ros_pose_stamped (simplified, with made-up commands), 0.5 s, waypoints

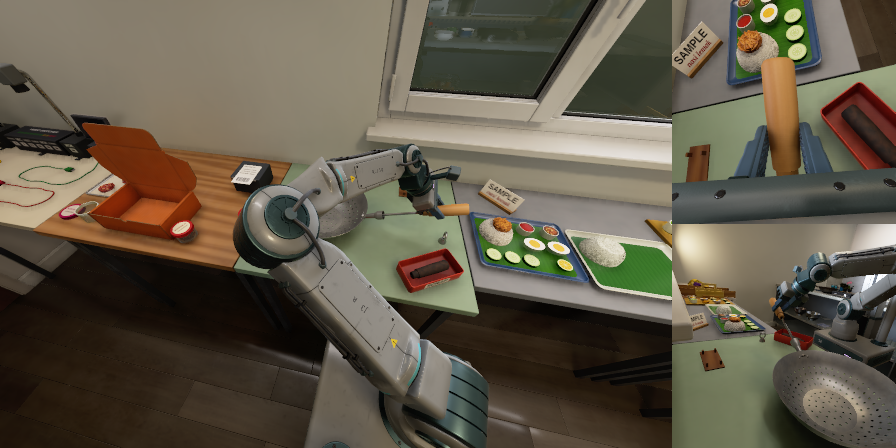R 512 -31 170, 18 -64 -75, -97 1 -24, 30. Base. Camera 0 167 635, 64 14 -75, 21 -98 0
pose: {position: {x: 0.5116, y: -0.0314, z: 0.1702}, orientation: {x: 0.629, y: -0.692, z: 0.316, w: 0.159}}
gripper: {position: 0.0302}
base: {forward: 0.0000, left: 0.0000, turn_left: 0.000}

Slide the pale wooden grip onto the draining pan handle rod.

pose: {position: {x: 0.5196, y: 0.0435, z: 0.1358}, orientation: {x: 0.629, y: -0.692, z: 0.317, w: 0.159}}
gripper: {position: 0.0202}
